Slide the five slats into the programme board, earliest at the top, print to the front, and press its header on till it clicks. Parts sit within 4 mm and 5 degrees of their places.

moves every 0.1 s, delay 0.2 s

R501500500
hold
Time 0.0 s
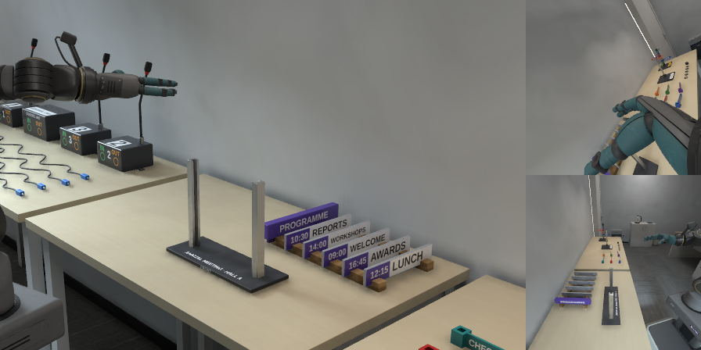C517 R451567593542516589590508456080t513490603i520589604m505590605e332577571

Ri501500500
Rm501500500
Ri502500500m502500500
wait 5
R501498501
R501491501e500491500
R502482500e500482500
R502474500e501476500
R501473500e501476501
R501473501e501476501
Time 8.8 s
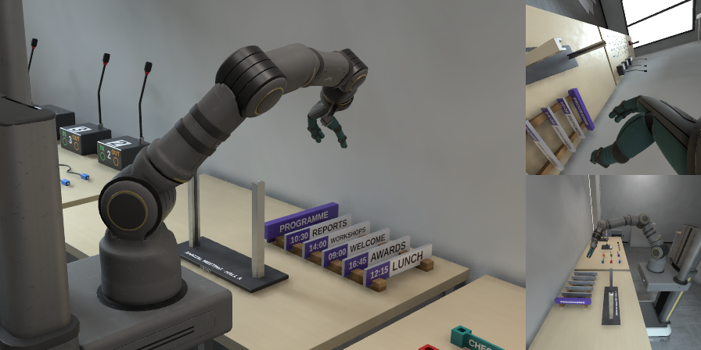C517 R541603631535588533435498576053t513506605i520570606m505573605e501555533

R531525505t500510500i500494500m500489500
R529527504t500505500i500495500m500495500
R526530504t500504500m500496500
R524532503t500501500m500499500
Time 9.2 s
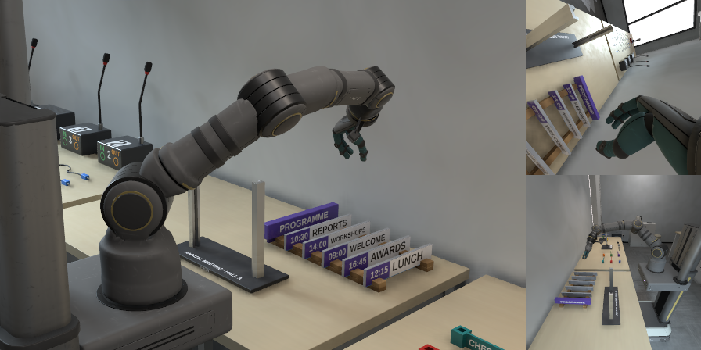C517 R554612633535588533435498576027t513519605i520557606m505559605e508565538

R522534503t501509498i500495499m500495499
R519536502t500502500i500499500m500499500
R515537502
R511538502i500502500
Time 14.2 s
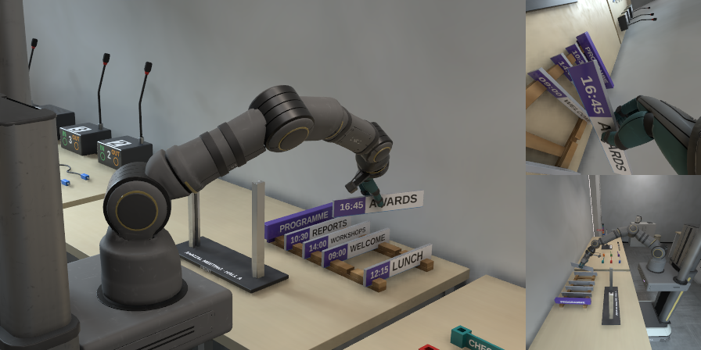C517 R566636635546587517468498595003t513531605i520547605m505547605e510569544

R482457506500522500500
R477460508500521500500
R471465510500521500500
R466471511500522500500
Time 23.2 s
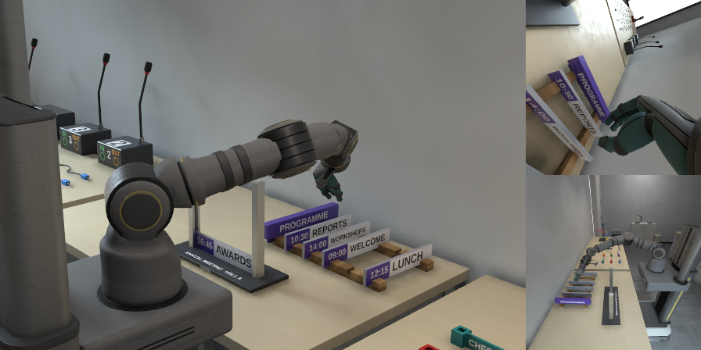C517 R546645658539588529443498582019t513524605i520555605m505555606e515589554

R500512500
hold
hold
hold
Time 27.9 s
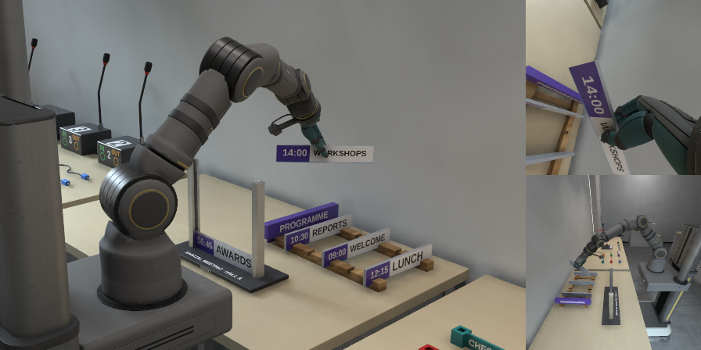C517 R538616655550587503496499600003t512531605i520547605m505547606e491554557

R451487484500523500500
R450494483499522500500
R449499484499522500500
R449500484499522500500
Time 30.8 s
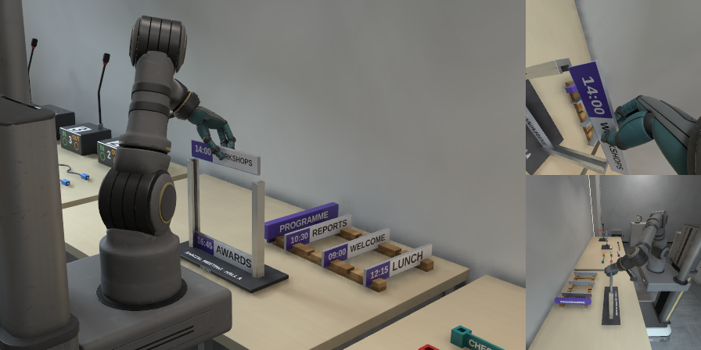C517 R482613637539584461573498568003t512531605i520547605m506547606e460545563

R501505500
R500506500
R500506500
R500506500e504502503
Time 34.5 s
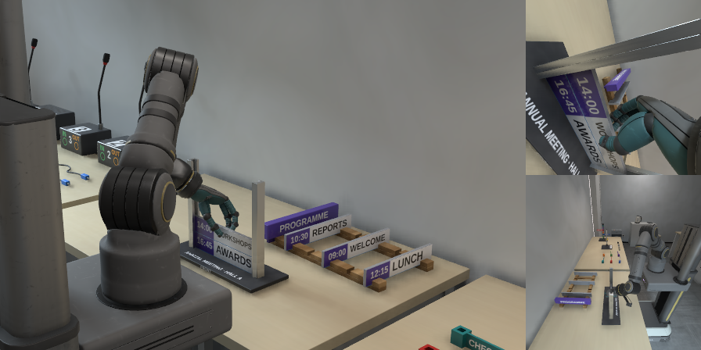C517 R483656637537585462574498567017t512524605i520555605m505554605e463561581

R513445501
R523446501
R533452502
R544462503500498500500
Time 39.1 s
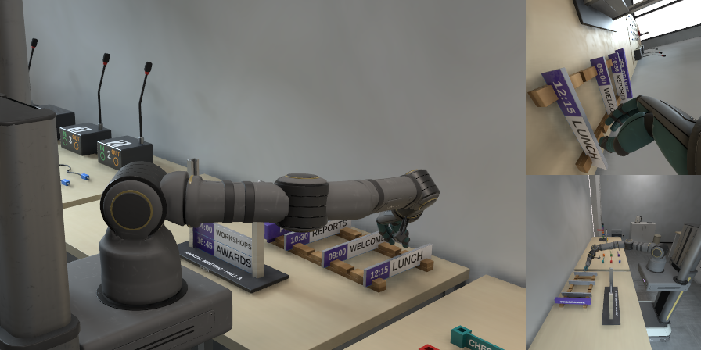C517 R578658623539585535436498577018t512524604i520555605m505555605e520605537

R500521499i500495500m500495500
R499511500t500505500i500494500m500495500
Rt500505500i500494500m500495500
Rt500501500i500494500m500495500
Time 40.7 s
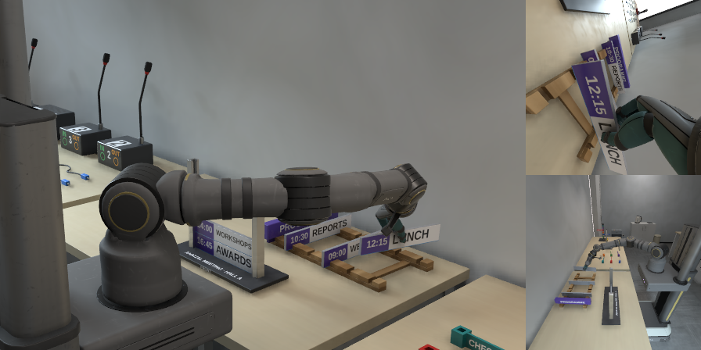C517 R578653623546585527451498587003t513531605i520547606m506547605e520599531

R500498500
hold
hold
R500493500500501500500
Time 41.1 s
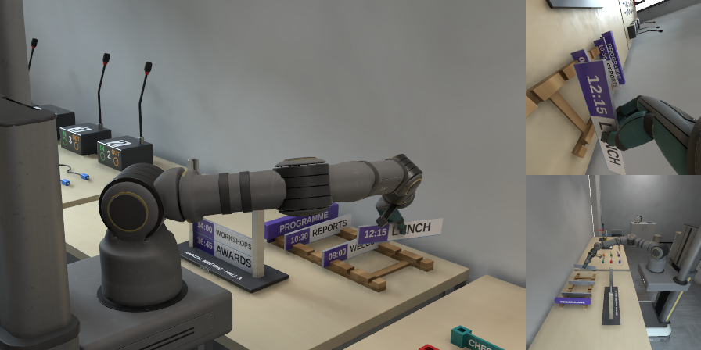C517 R577649623547585525455498589003t513531605i520547605m506547605e520596530

R500485500
R499470501499504500500
R497458501499508500500
R493448503500513500500
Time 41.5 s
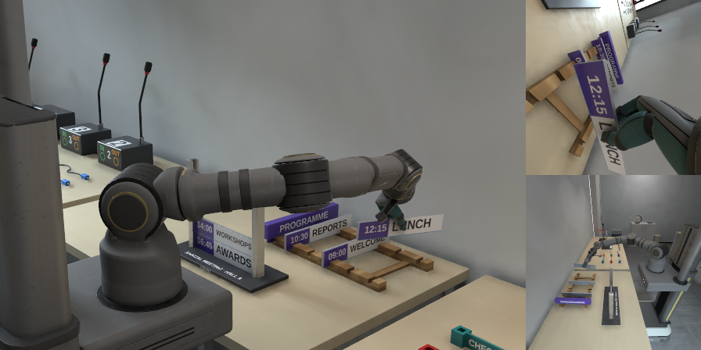C517 R577647623547585525456498590003t513531605i520547605m506547605e520594530

R488444505500516499500e484449499
R482443508500518499500e477444504
R475446511499519499500e470442511
R466453514499520499500
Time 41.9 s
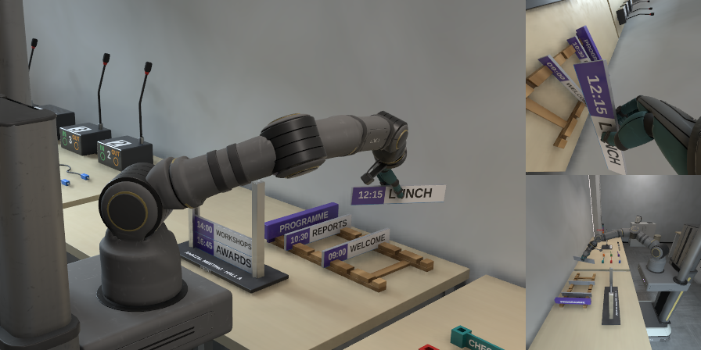C517 R574626624551584516472499596003t513531605i520547605m506547605e516579529

R458461518499520499500
R451473521500519499500
R447483522500519499500
R445491520500519499500
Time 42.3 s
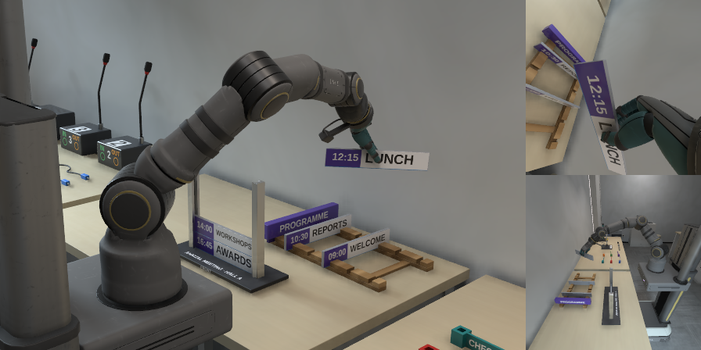C517 R561610629555584501498500600003t513531605i520547605m506547605e502557535

R443495519500520500500
R442497515500520500500
R442499512500520499500
R441499508500520499500e481497514
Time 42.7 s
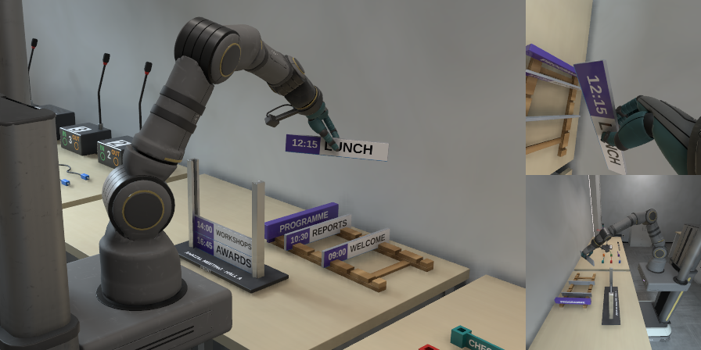C517 R540607637554583487522500597003t513531605i520547605m506547605e482545547

R440500505500520499500
R440499502499519499500
R440500499499519499500
R441500497499519500500
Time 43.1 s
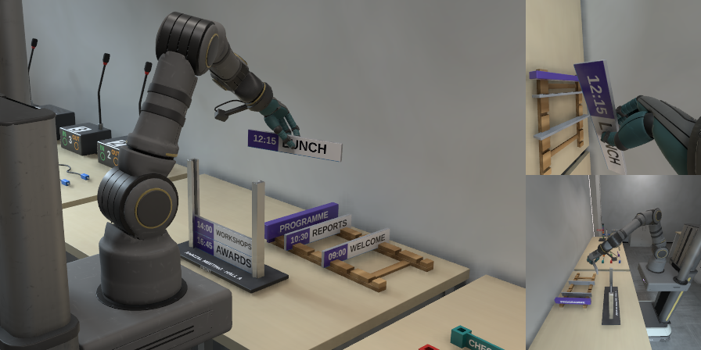C517 R520607639551582475544500590003t513531605i520547605m506547605e474543552

R442502496500519500500
R446506496499516500500
R453510496499512499500
R468512497499507500500
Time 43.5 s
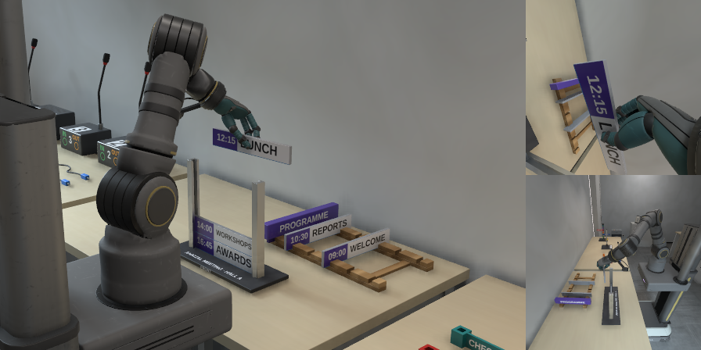C517 R494607638543582462567500575003t513531605i520547605m506547605e469544559

R483512497
R495509498
hold
hold
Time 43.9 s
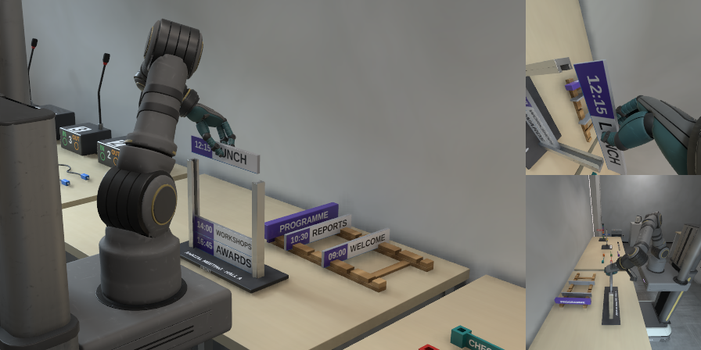C517 R482612637540581457573500569003t513531605i520547605m506547605e466547565

R501499500
hold
R501501500499501499500
R502503500497501497500
R502505500496501496500
R501506500497501498500
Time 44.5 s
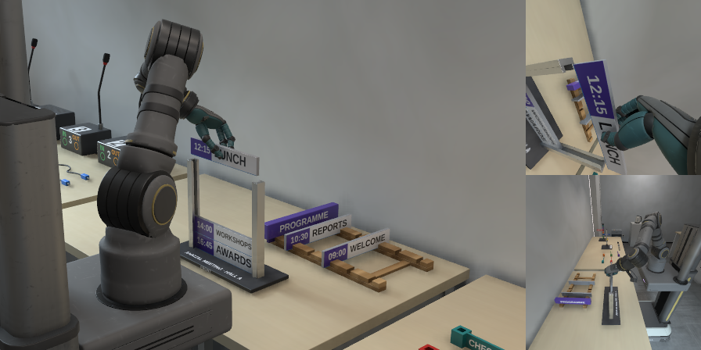C517 R482612637540581457573500568003t513531605i520547605m506547605e466548566

R501506501
R501506501
R500505500
R500506500
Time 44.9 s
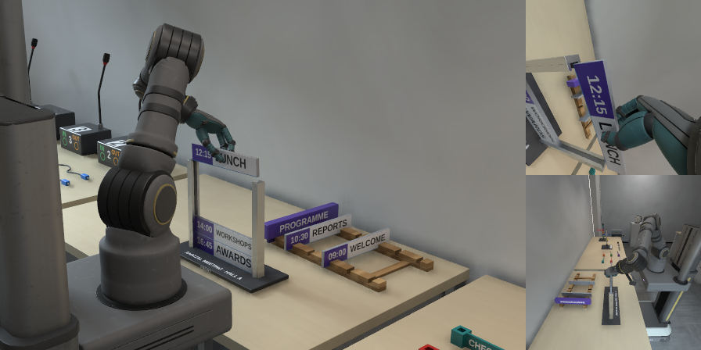C517 R482615637542578453574501567003t513531605i520547605m506547605e466550569

R501506499501500501500
R501505499
hold
hold
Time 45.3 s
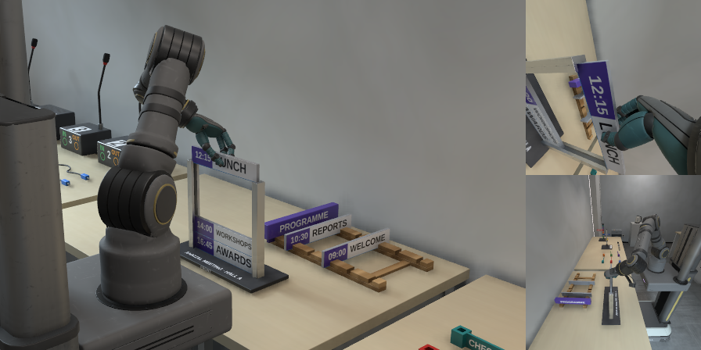C517 R482617637542578454574501567003t513531605i520547605m506547606e467550570

R501500500
hold
hold
hold
R501503499501500501500
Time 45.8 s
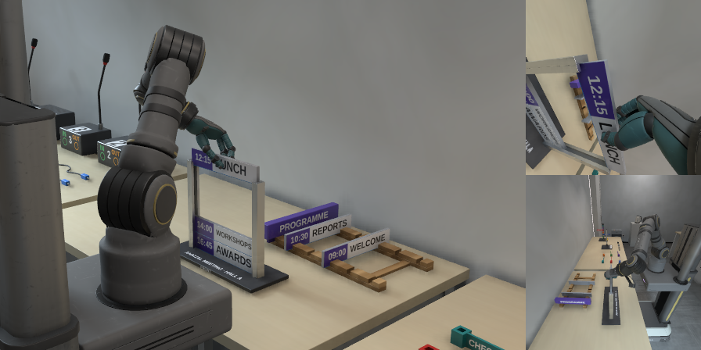C517 R482618637541579454574501567003t513531605i520547605m506547606e467550570

R502509499502501501500
R502516499
R501523499e506508508
R501532500
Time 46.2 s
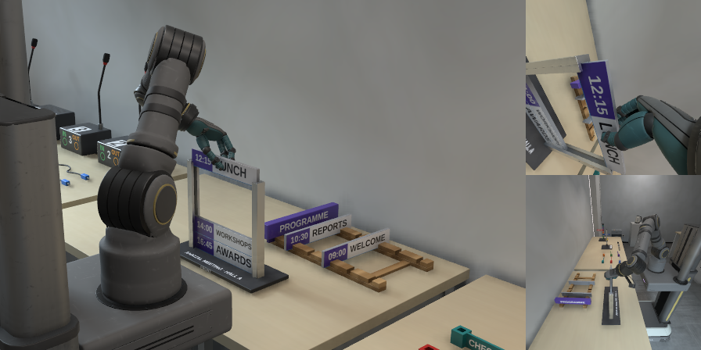C517 R482619637540580455574500567003t513531605i520547605m506547606e467550570

R501541500
R501545499
R501544499i499495498m499494496
R502536499
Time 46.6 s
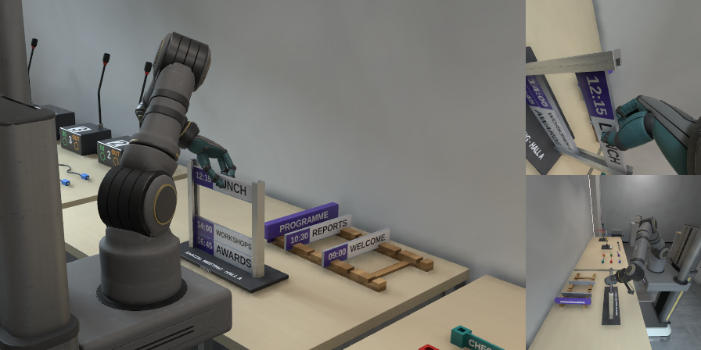C517 R482631637540580455575500567003t513531605i520546605m506547605e469554574

R501528500
R501518500
R501512500t501510497i499496499m499495498
R501506500t500503499i500499499m500498499
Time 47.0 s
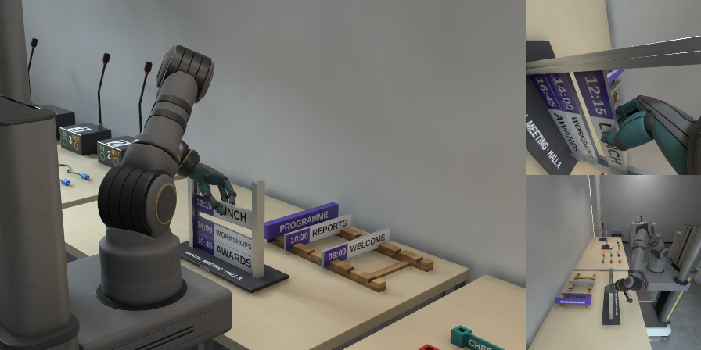C517 R482646637540580455575500567003t513531605i521546605m506547605e469561580

R501504499t500499500i500501500m500501500
Rt500499500m500501500
Rt500498500i500502500m500502500
R501500500t500498500i500503500m500503500
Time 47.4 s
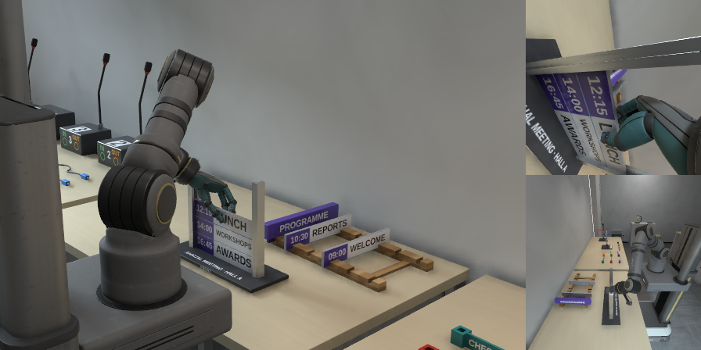C517 R482649637540580455575500567005t512529605i521547605m506547605e469562581

Rt500496500i500504500m500504500
Rt500497500m500503500
R501498499i500503500m500502500
R501492499t501498500i499503500m500503500
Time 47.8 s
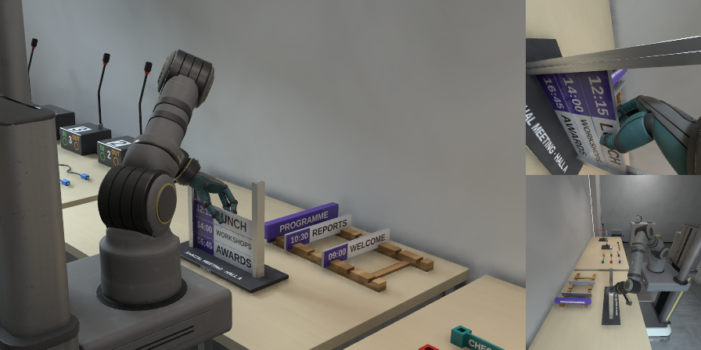C517 R483649637540580455575500567011t512527605i521550605m506551605e470562581

R501483499
R501469500500498501500
R501456501500495501500i500501500e501478479
R503447502501489501500e501472470
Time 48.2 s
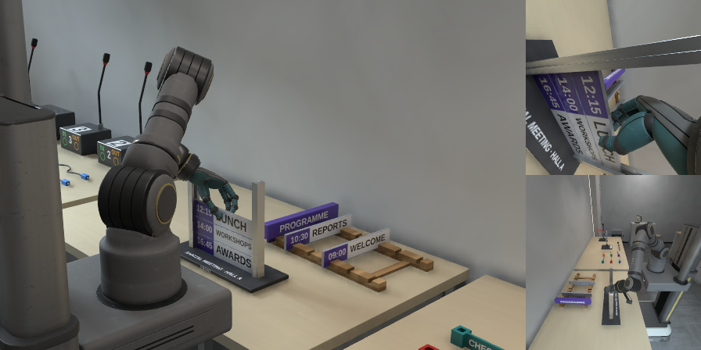C517 R483645637540580455574500567017t513524605i520554605m506554605e469561580

R506444505501484501500
R510445510500480502500
R515449516500479502500
R522458524500479502500
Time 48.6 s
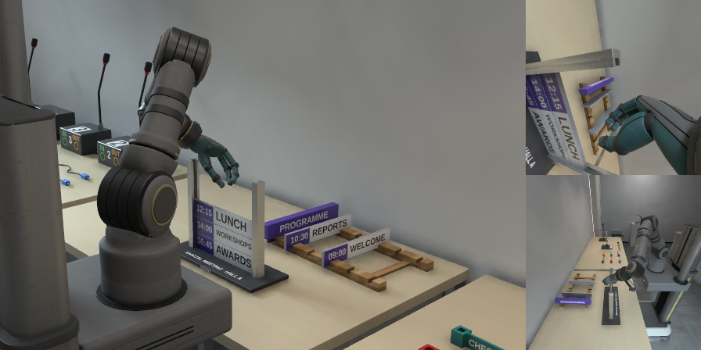C517 R484626639545581463563501578018t513524605i520555605m506555605e469551570

R528468532501479502500
R534481537501479502500
R539491538501478502500
R544498534501478502500e528514506
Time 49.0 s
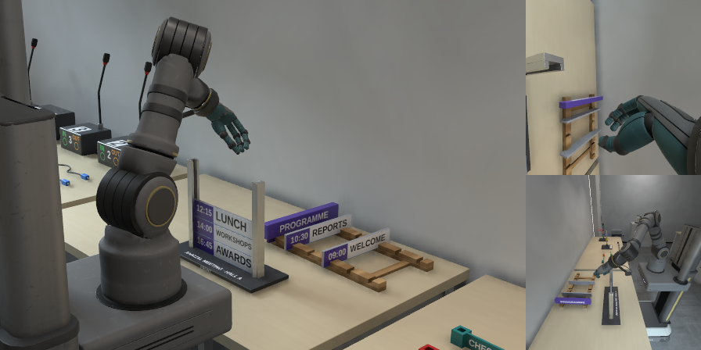C517 R491612648551582474542502591018t513524605i520555605m506555605e470546561

R548500530501478502500e533517504
R552501524501478503500
R554502519501478503500
R555505515501478502500
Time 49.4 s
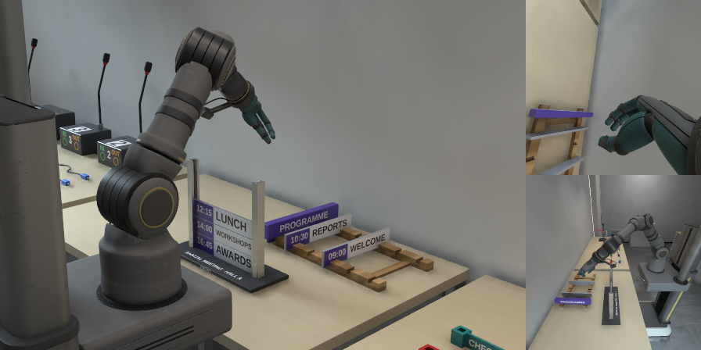C517 R506609661554584490515502599018t513524605i520555605m506555605e480551563

R553511512501478502500
R546525508501478502500
R536539505501478502500
R523549502501478502500
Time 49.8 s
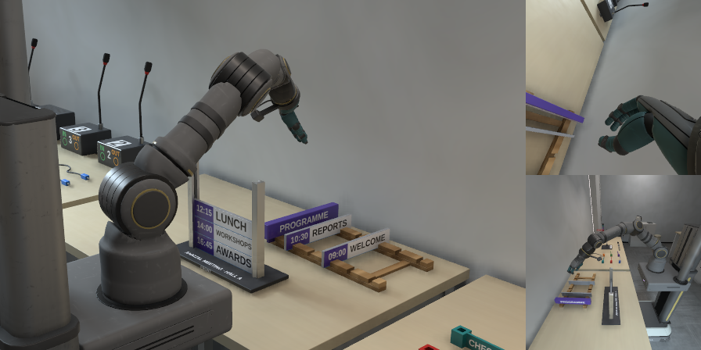C517 R529612669551586507483502598018t513524605i520555605m506555605e494561564

R514554501501478502500
R507556499501478502500
R503556499501479502500
R502554498501482501500
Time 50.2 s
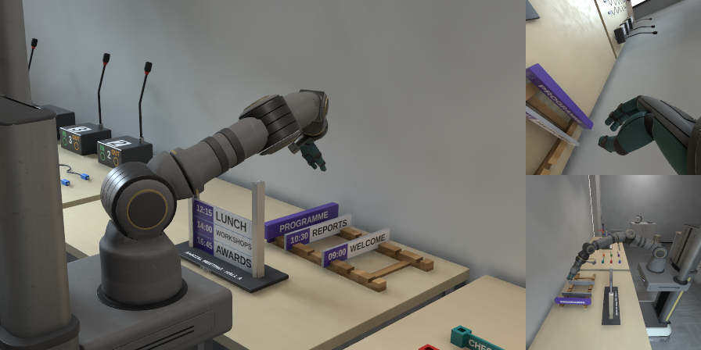C517 R537631671544587522456500590018t513524605i520555605m506555605e507579563

R501549499501486501500e503542505
R500537499e501532503
R500524500500496500500e498519504
R500511499e500509501
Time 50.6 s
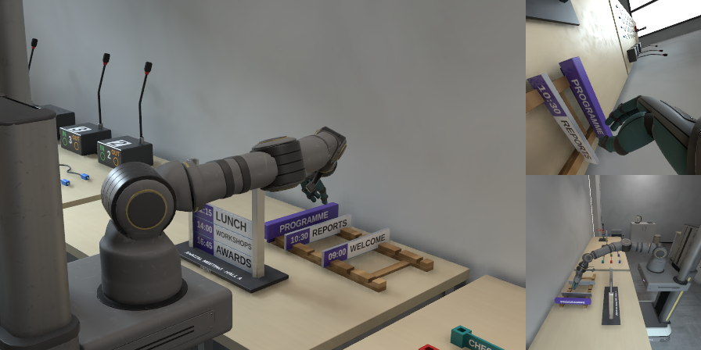C517 R538651670536588532437498578018t513524605i520555605m506555605e511597564

Re500503500
hold
hold
R500500500
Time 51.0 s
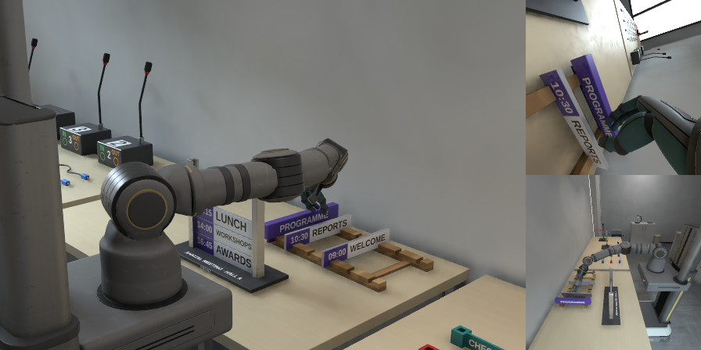C517 R538656670536588532436498577018t513524605i520555605m506555605e511602565

R499505500
R499512500500501500500
R499523500
R500532500t500504500i500498500m500498500
R500530499t500506500i500495500m500496500
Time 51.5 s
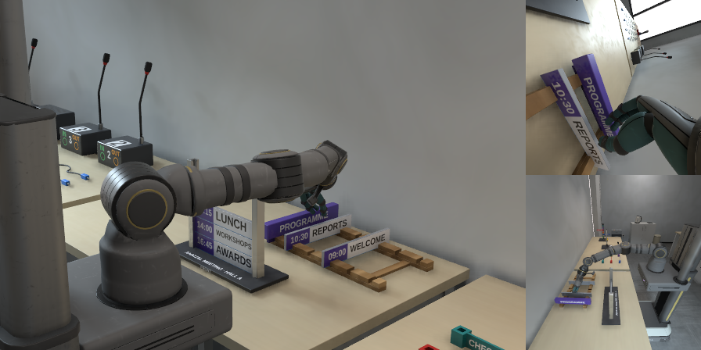C517 R537658670536588532436498577018t513524605i520555605m506555605e511603565

R500522499m500496500
R500510499t500506499i500495500m500496500
R500503500t500502500i500495500m500496500
Rt500500499i500495500m500496500
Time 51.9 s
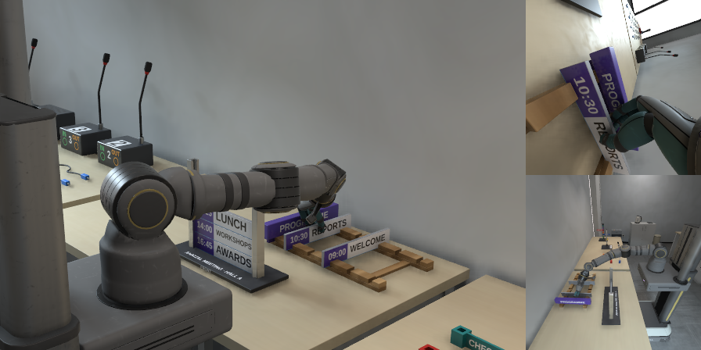C517 R537668670536588532436498577010t513528605i520551605m506552605e509609567

Ri500495500m500495500
R500500500m500495500
R500497499i500500499m500497500
R500491499t501506499i499498499m499500499
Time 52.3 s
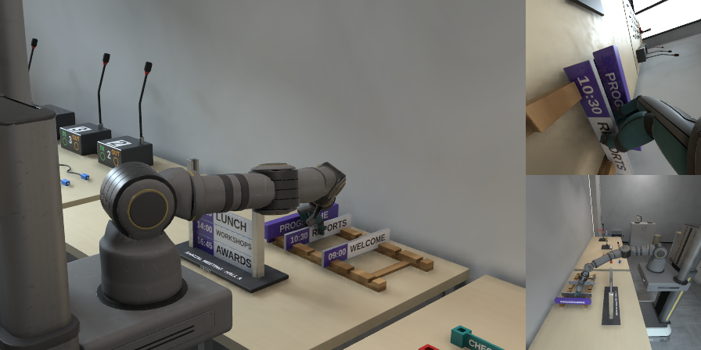C517 R537669670536588532437498577006t513528605i520547606m506548605e509609567

R501481500501503499500t501511497i499496498m499498498
R501470500501508499500t501514496i498494498m499496497
R500464500500512500500
R499462500500515500500m500495497
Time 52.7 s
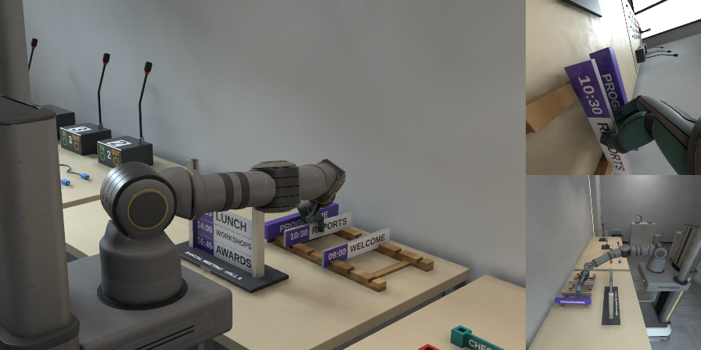C517 R537666671537587532437498578004t513529604i520546605m505546605e510607566

R500467500500514500500i499493497
R500475499501510500500
R500485499
R500493500500502500500
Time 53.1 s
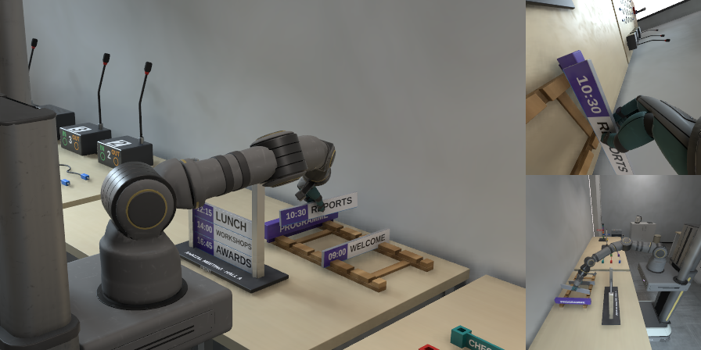C517 R537653671542587525452498588003t513530604i520545605m506546605e510593564

hold
R500499500
hold
R500498499
